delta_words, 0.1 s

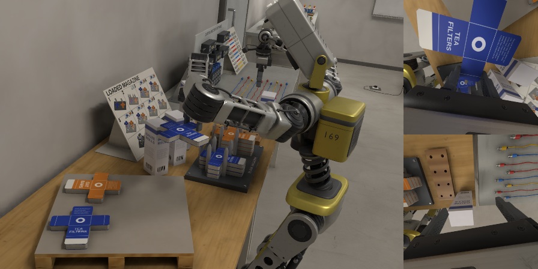R 314 527 1863, 0 100 0, 14 0 99, 110. L 16 527 1266, -1 100 0, -76 0 64, 45. Base. Camera 771, 4 40 91, 100 -9 0

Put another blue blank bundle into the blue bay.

R down 1 tipaway 0 L right 34 down 8 away 47 ccw 6 close 13 B500500500
